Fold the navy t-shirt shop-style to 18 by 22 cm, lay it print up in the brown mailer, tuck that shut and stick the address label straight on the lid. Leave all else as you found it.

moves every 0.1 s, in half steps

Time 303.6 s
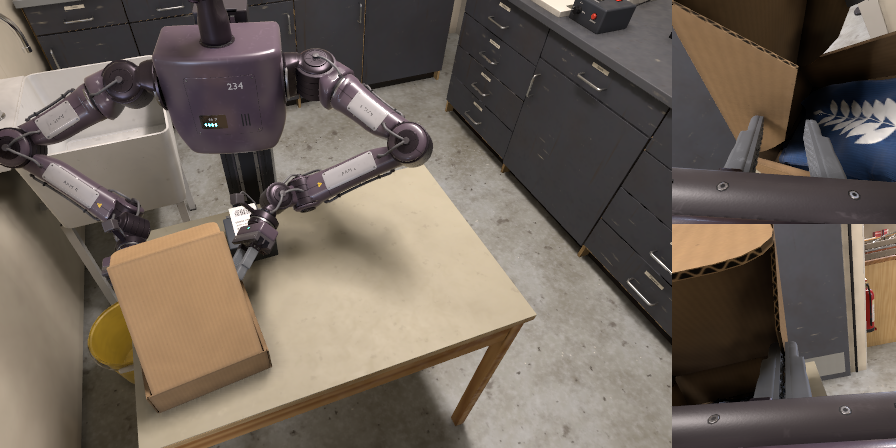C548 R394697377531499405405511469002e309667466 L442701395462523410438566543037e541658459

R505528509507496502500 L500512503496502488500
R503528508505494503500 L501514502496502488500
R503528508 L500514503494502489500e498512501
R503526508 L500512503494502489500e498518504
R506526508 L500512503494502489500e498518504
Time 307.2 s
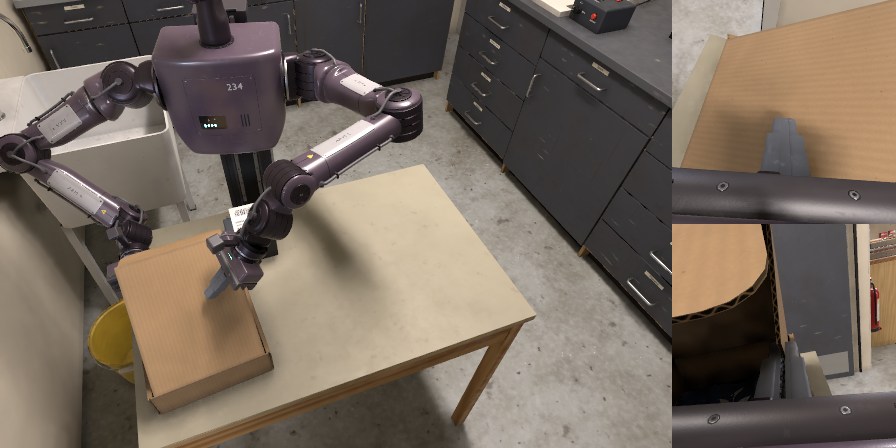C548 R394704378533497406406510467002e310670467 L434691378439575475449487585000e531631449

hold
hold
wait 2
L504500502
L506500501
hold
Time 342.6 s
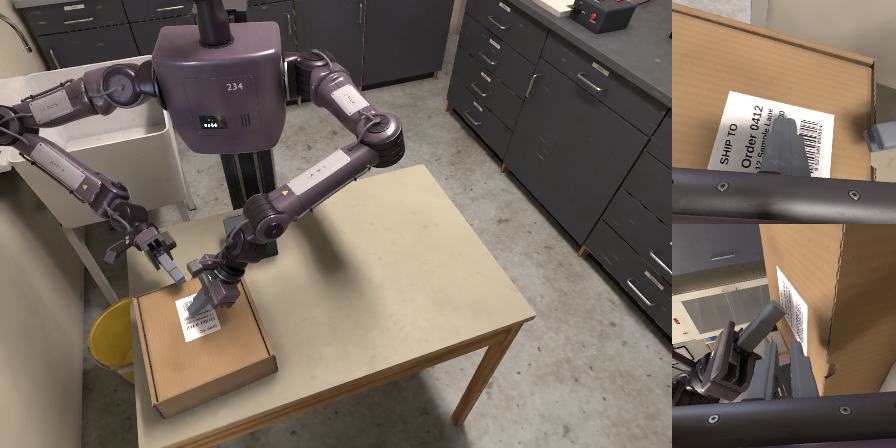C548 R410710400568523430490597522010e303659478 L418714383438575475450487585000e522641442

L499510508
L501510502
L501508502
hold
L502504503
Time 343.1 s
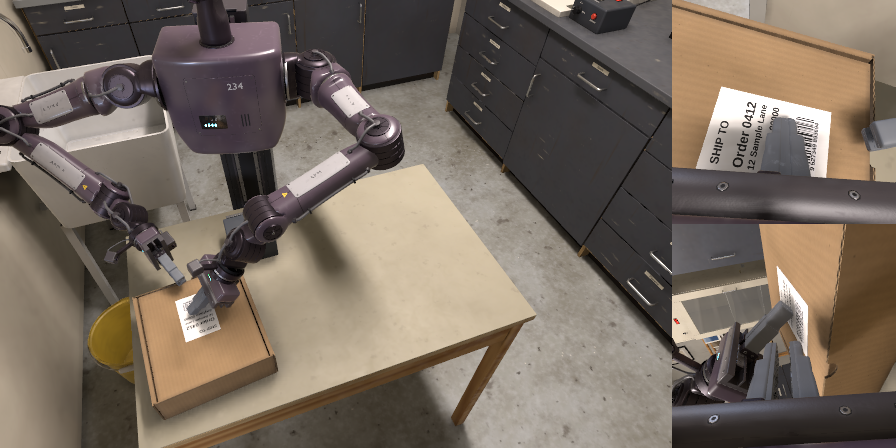C548 R410710400568523430490597522010e303659478 L418716384438574475449487585000e521642441

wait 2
L502498503
L501490507
L495486519
L488486533
L484496538
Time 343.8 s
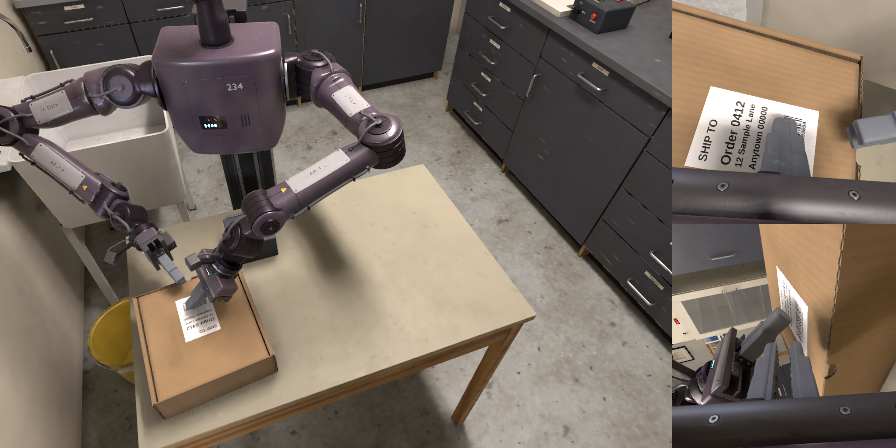C548 R410710400568523431490597522010e303659478 L416714388438575475450487585000e522642442

L486502534
L492508522e496498498
L497510510e495500497
L502508503
L503506500
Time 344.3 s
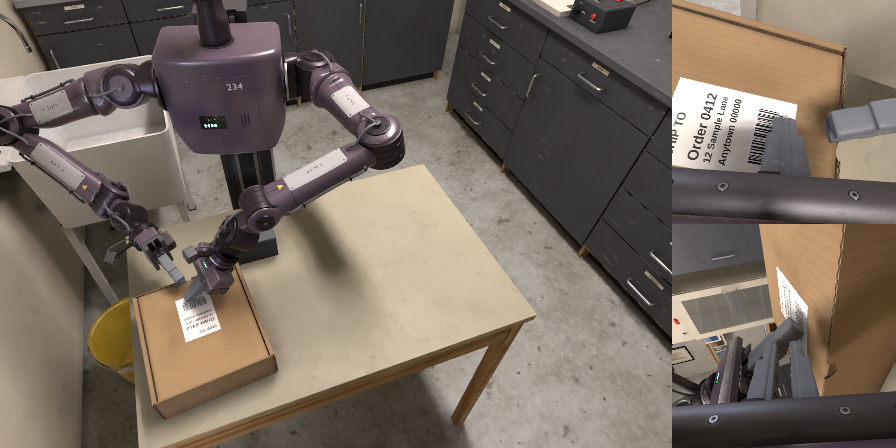C548 R410710400568523430490597522010e303659478 L414716392438575475450487585000e522642442

hold
L503504500
hold
hold
L503496500
L504490499
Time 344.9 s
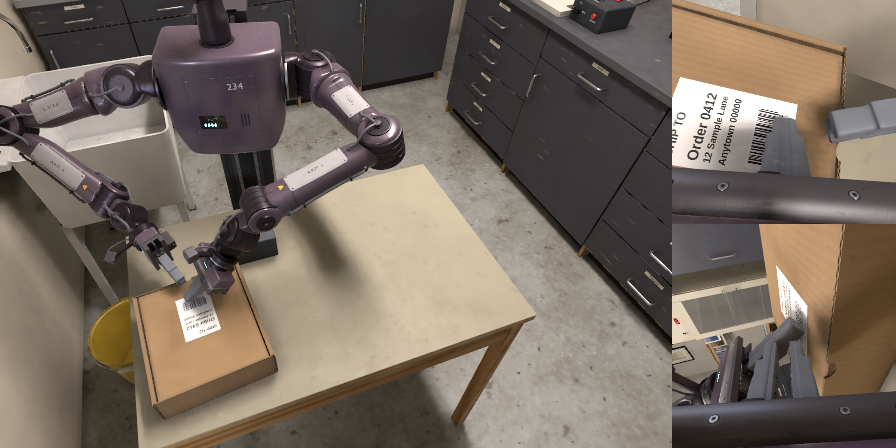C548 R410710400568523430490597522010e303659478 L414716392438575475450486585000e522643442

L510484484
L518484468
L529490449
L534496437
L531502442e489498493
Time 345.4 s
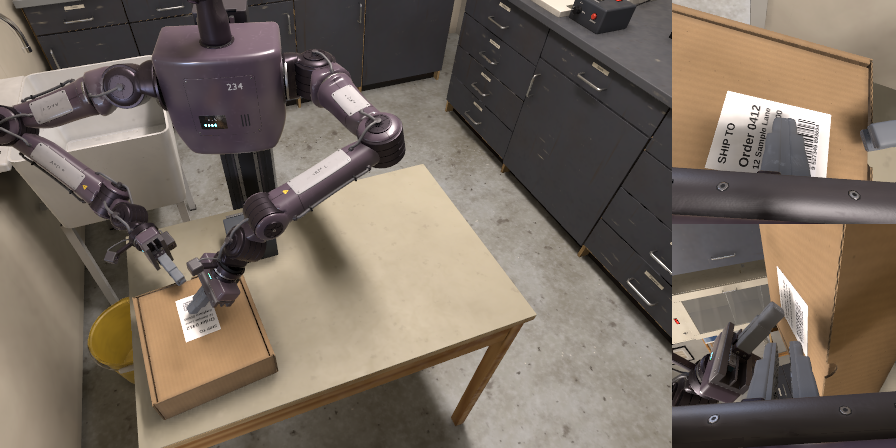C548 R410710400568523430490597522010e303659478 L420714381438575475450487585000e522642442

L523506459e489500493
L512508480e492502493
L505508496
L502510503
L502510503
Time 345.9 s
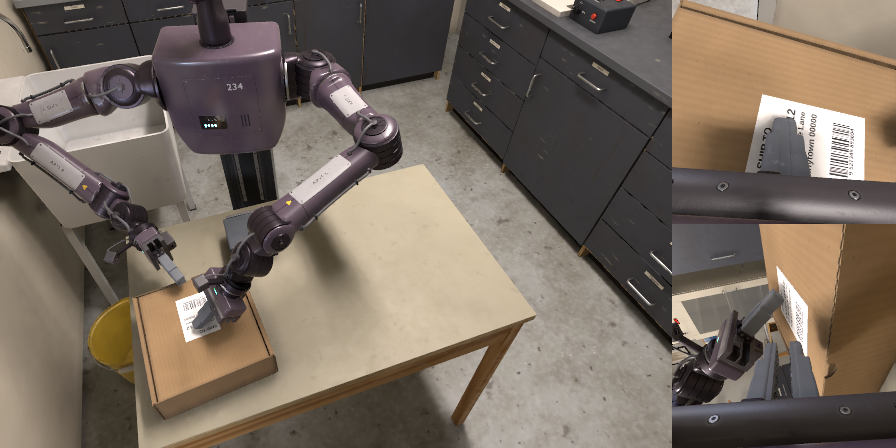C548 R410710400568523430490597522010e303659478 L423716375438575475450487585000e520642441

hold
hold
hold
R497492505 L502490503
R487486510500500500507 L507472505502500499511
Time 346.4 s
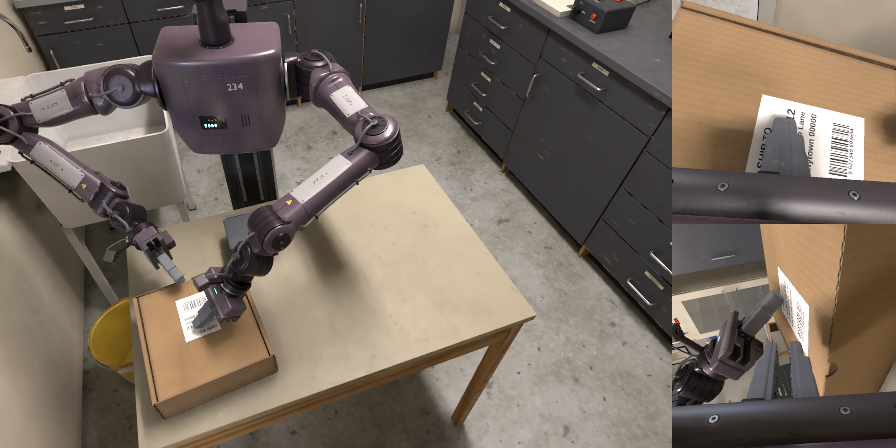C548 R410709400568523430490597522010e303658478 L423715375438575475450486585000e520642441

R475478510 L519450511
R466472509500500500512 L532440518498500501521
R462472507 L543442522
R464474506500500500525 L551450526500500500536
R464474503 L554456526e543470535
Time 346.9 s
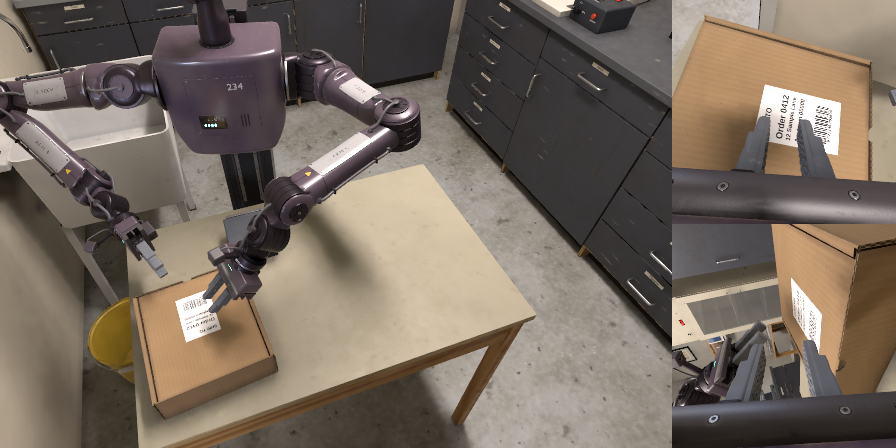C548 R400703402568523431490597523035e300646484 L433700380438574475449487585032e530635447

R463476501498500501515 L556462529502500499527e541478536
R467478503 L559466532e542484540
R471478502500500500513 L562470533500500500515
R474480503 L563474534
R476482501500500500509 L562474533500502500511
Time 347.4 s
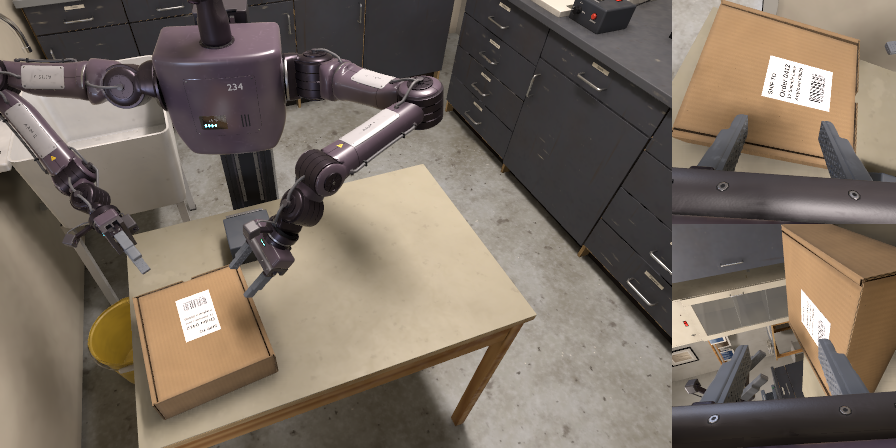C548 R391697402568524431489597523069e299635490 L450692389439575475449487585072e543631460

R477484500 L560478531
R478484502500500500504 L554482529500500500504
R484488502 L539486523
R491492502 L525490516
R496496501 L513496507
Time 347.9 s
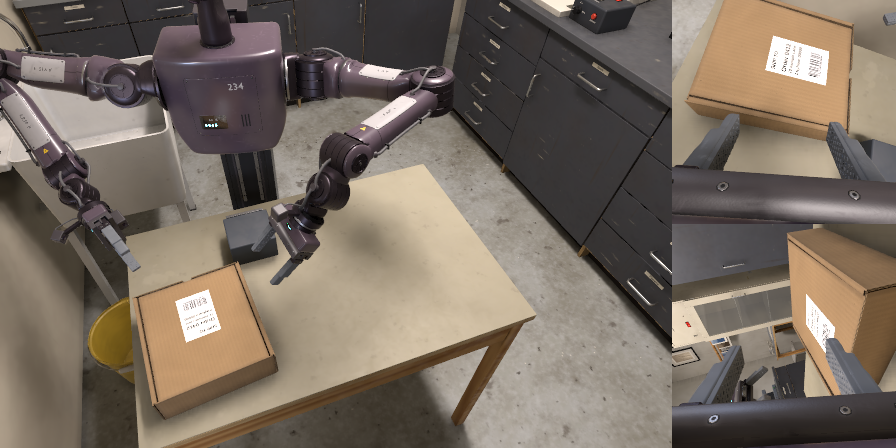C548 R386694402568524431489597523075e300629494 L461688394438575475449487585080e551631471

hold
hold
hold
hold
hold
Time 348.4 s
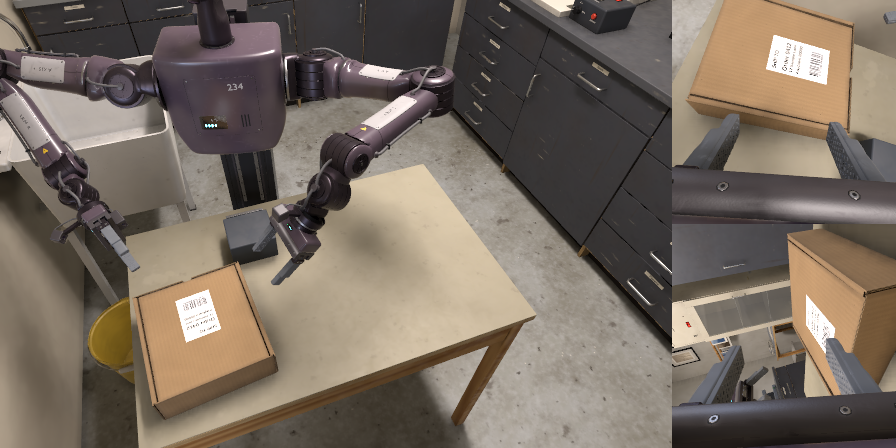C548 R386694402568524431489597523075e300629494 L461688394438575475449487585080e551631472

L500498503
hold
hold
hold
hold
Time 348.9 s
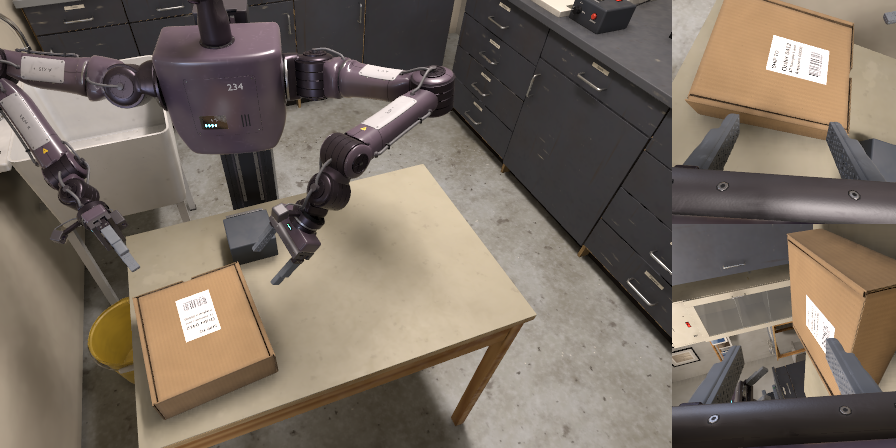C548 R386694402568524431489597523075e300629494 L461688394438575475449487585080e551631471

done
